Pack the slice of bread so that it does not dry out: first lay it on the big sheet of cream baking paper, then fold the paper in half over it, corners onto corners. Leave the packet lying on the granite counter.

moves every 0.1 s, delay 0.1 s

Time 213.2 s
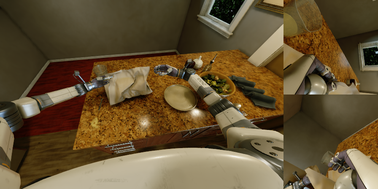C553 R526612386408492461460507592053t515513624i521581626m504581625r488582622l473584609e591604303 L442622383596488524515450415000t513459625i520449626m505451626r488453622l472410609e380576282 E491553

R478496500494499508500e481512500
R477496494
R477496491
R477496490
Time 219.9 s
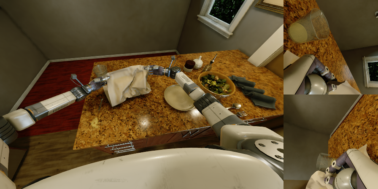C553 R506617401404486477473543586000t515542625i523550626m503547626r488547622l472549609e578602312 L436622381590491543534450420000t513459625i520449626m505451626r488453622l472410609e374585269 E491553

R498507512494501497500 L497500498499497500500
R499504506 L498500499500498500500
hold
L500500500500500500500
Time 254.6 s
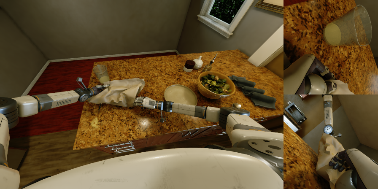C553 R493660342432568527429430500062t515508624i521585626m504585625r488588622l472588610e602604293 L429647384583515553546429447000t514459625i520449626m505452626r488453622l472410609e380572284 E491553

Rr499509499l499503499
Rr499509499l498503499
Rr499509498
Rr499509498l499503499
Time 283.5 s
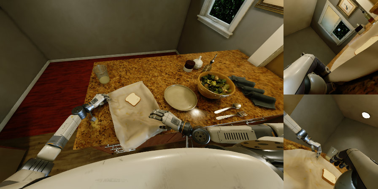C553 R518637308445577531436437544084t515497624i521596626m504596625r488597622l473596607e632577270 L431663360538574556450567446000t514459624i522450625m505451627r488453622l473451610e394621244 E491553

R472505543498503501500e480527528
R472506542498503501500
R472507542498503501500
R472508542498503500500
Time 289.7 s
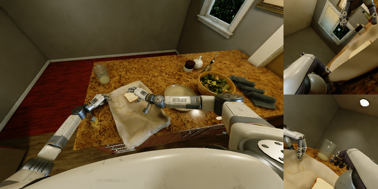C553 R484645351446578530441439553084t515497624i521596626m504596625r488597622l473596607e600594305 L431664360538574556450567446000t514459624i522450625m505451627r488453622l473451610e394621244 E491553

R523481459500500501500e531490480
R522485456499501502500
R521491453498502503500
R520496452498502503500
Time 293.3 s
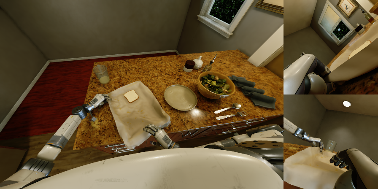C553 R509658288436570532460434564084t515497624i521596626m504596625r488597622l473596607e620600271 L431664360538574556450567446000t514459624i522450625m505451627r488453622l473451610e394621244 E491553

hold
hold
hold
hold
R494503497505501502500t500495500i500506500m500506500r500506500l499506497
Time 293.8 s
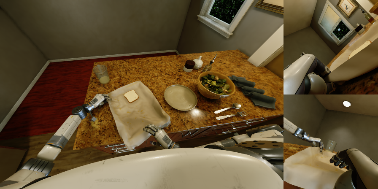C553 R509658288436570532460434564084t515497624i521596626m504596625r488597622l473596607e620600271 L431664360538574556450567446000t514459624i522450625m505451627r488453622l473451610e394621244 E491553

R488505494510502504500t500494500
R486505494510502504500
R487504497508501503500
R490503502l500502499
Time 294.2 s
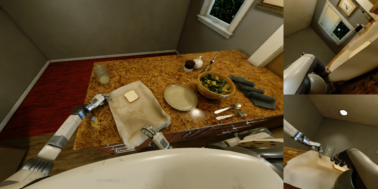C553 R504660287433562542465425556095t515491624i521602626m504602625r488603622l472600605e615608269 L431664360538574556450567446000t514459624i522450625m505451627r488453622l473451610e394621244 E491553

R493501506502500501500
R495499508
R495497507
R496496507
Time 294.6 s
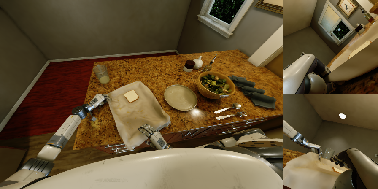C553 R502660289433560543466423554095t515491624i521601626m504602625r488603622l472602604e613609270 L431664360538574556450567445000t514459624i522450625m505451627r488453622l473451610e394621244 E491553

R497495507
R498494507
R499494506
R501496507
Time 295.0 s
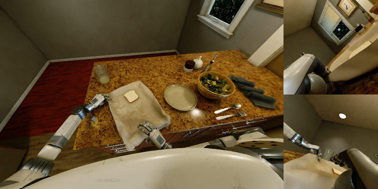C553 R501657292433560543466423554095t515491624i521601626m504602625r488603622l472602604e613608271 L431664360538574556450567446000t514459624i522450625m505451627r488453622l473451610e394621244 E491553

R503497508
R505498510
R507498511
R507499511
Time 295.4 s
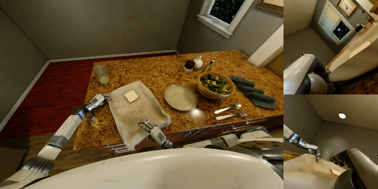C553 R503656296433560543466423554095t515491624i521601626m504602625r488603622l472602604e615606273 L431664360538574556450567446000t514459624i522450625m505451627r488453622l473451610e394621244 E491553

R507499509
R505500505
R502500502
hold
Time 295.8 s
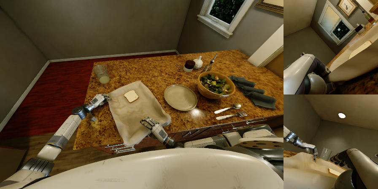C553 R505656299433560543466423554095t515491624i521601626m504602625r488603622l472602604e616604273 L431664360538574556450567446000t514459624i522450625m505451627r488453622l473451610e394621244 E491553

hold
hold
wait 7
R500501500t500505500i500499500m500495500r500496500l500496502
R500502500499500500500t500506500i500498500
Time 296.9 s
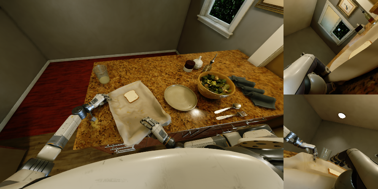C553 R504656299433560543466423554095t515491624i521601626m504602625r488603622l472602604e616604273 L431664360538574556450567446000t514459624i522450625m505451627r488453622l473451610e394621244 E491553

R500502499t500505500m500495500r500496500
R501502499t500505500i500502499m500495500r500496500l500498501e500500503
R501502499500500499500t500506500m500495500r500496500
R501502500m500495500r500496500l500498501
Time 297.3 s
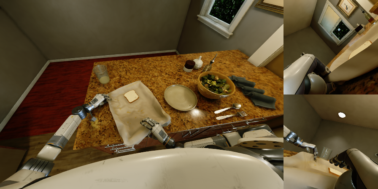C553 R505657298433561542466424555081t515499624i521595627m504595625r488597622l472597606e616604274 L431663360538574556450567445000t514459624i522450625m505451627r488453622l473451610e394621244 E491553

R501502499499500500500t500505500i500509498m500495500r500496500l500497501
R501502499499500500500t500505500m500495500r500496500l500497501
Rt500505500m500495500r500496500l500497501
R500502500t500505500m500495500r500496500l501491502
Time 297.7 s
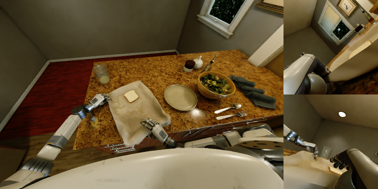C553 R505657298433561542465424555074t515505624i521601626m504589625r488592622l472594607e616604274 L431663360538574556450567446000t514459624i522450625m505451627r488453622l473451610e394621244 E491553

R500502500499500499500t500505500m500495500r500496500l501490502
R501502499t500505500m500495500r500496500l500492501
R501502499t500504500m500495500r500496500l500495500
R501502499t500504500m500495500r500495500l500496500
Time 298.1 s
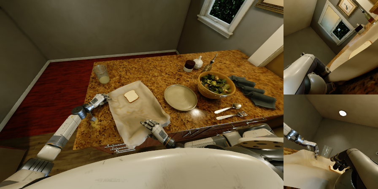C553 R505658298434563541464425556066t515511624i521602625m504582625r488587622l473583609e616604273 L431663360538574556450567445000t514459624i522450625m505451627r488453622l473451610e394621244 E491553

R501502499t500503500m500495500r500495500l500495500
Rt500503500m500495500r500495500l500495500
R500502499499500500500t500503500m500495500r500495500l500495500
R500502499t500503500m500495500r500495500l500495500
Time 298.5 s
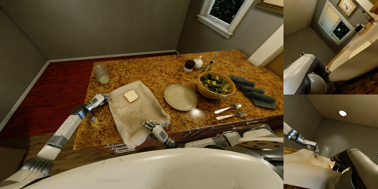C553 R506659298434562541465425556059t515515624i521602625m504576625r488581622l473577609e616604273 L431663360538574556450567446000t514459624i522450625m505451627r488453622l473451610e394621244 E491553

R501502499t500503500m500495500r500495500l500495500
R501502499500500499500t500498500m500495500r499495500l500495500
R501502499499500499500m500495500r499495500l500495500
Rm500495500r500495500l500495500
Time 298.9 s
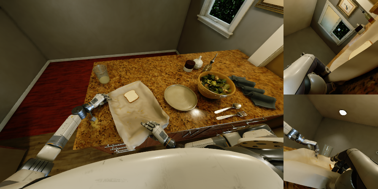C553 R506660297434563541464426557055t515516624i521602625m504570625r487575622l472571609e616604273 L431663360538574556450567446000t514459624i522450625m505451627r488453622l473451610e394621244 E491553

R501501500m500495500r500494500l500495500
R501502499m500495500r500494500l500495500
R501502499m500495500r500494500l500495500
R500502499499500500500m500495500r500494500l500495500
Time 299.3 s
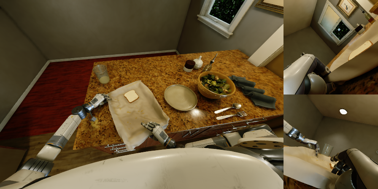C553 R506661297434564540464426557054t515514624i521602625m504564625r487568622l472565609e616604273 L431663360538574556450567446000t514459624i522450625m505451627r488453622l473451610e394621244 E491553

R500502499m500495500r500494500l500495500
R501502499499500499500m500495500r500494500l500495500
Rm500495500r500494500l500494500
R501501499m500495500r500494499l500494500
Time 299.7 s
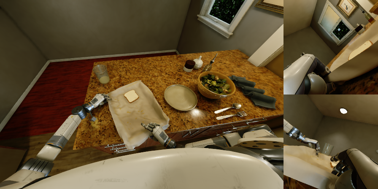C553 R507661296435565539463428558051t515514624i521602625m504558626r487561622l472559609e616604273 L431663360538574556450567446000t514459624i522450625m505451627r488453622l473451610e394621244 E491553

R501502499m500494500r500494499l501494500
R501502499m500494499r500494500l501494500
R501501499499500500500m500494499r500495500
R501501499m500494499r500495500l500497500
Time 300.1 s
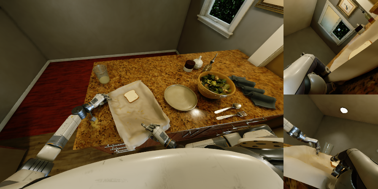C553 R507662296435565539463428558048t515514624i521602625m504552626r487554622l472551610e616604273 L431663360538574556450567446000t514459624i522450625m505451627r488453622l473451610e394621244 E491553

Rt500508499i500499500m500499499r500516500l498512501
R500501500t500516498i500494502m500498498r500520500l500524500
Rt501524495i500490502m500496497l501521499
Rt501520496i500491502m500494498r501506499l502511499
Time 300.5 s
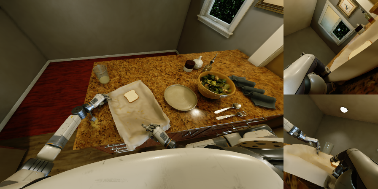C553 R507662296435565539463428559033t515525623i520597627m504549625r487568622l471566610e616604273 L431663360538574556450567446000t514459624i522450626m505451627r488453622l473451610e394621244 E491553

Rt501514497i500492501m500493498r500499500l500501499
Ri500494500m501493498r500496500l500497500
Rt500505499i500495499
Rt500506498r500497500l500497500
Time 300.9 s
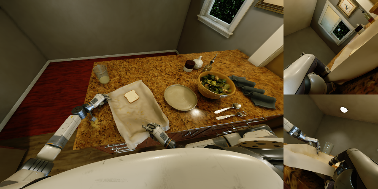C553 R507662296435565539463428559012t517539621i520586628m504547625r487568622l473570609e616604273 L431663360538574556450567446000t514459624i522450625m505451627r488453622l473451610e394621244 E491553

Ri500498499m500494497r500497500l500497500
Rt500506498
Rt500506498i500498499r500498500l500498500
Rt500506498i500498499r500498500l500498500
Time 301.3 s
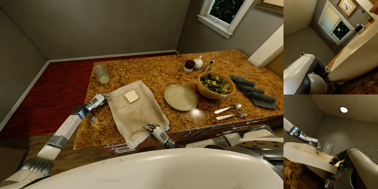C553 R507662296435565539463428559007t518542620i520583626m504547625r487564622l473566609e616604273 L431663360538574556450567446000t514459624i522450625m505451627r488453622l473451610e394621244 E491553

Rt499506498i500498499r500497500l500497500
Rt499507498i500497499r500496500l500496500
Rt499506499i500497500r500496500l500496500
Rt499505499i500497500r500497500l500497500
Rt499505499r500497500l500497500
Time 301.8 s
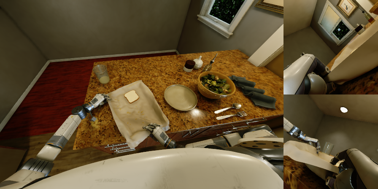C553 R507662296435565539463428559000t518547619i520579626m504546625r487560622l473562609e616604273 L431663360538574556450567446000t514459624i522450625m505451627r488453622l473451610e394621244 E491553

Rt499505498i500497499r500497500l500497500
hold
Rl500498500
Rr500499500
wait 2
Rt500513494i500493499m501492495
Rt501517490i500490498m501491494
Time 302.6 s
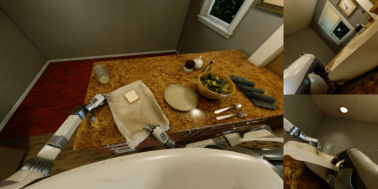C553 R507662296435565539463428559000t519553617i520574625m504546625r487556622l472558609e616604273 L431663360538574556450567446000t514459624i522450625m505451627r488453622l473451610e394621244 E491553

Rt501516491i500491499m501490494r500499500l500499500
Ri500495499
Ri500495499r500498500
Rt499511494i500494499r500498500l500498500
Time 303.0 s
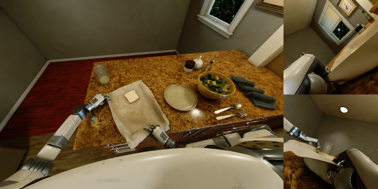C553 R507662296435565539463428559000t520559615i520569624m504545624r487554622l472556609e616604273 L431663360538574556450567446000t514459624i522450625m505451627r488453622l473451610e394621244 E491553

hold
Rt499511493
R500497500499500499500i500493498r500499500l500499500
R499492501498500498500
R499488502498500498500t499511493
R499487502498500498500
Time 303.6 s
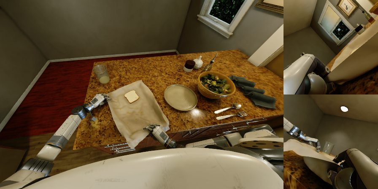C553 R507660296436567538462430560000t520560615i520570624m504544624r487553622l472555609e617603273 L431663360538574556450567445000t514459624i522450625m505451627r488453622l473451610e394621244 E491553

R499487503497500499500
R499488503497500499500
R499491502498500499500
hold
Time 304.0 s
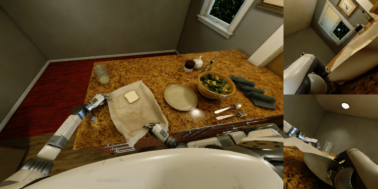C553 R506655297437570535461433563000t520560615i520570624m504543623r487552622l472555609e619600273 L431663360538574556450567445000t514459624i522450625m505451627r488453622l473451610e394621244 E491553

R500499500
Rm501494496
hold
hold
hold
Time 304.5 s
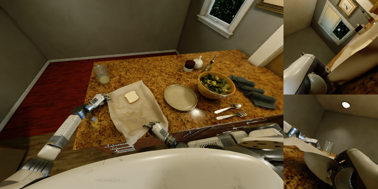C553 R506655297437570535460433563000t520560615i520570624m505543623r487552622l472555609e619600273 L431663360538574556450567446000t514459624i522450625m505451627r488453622l473451610e394621244 E491553

hold
hold
hold
hold
hold
